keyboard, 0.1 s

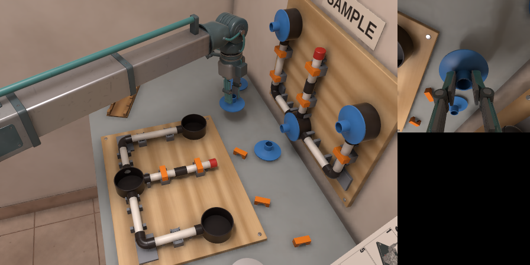R 114 715 849, 9 99 -8, 69 0 73, 23. Base. Camera 1662, 1 72 69, 100 -1 0

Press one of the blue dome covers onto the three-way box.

> a19 r1 s19 x10
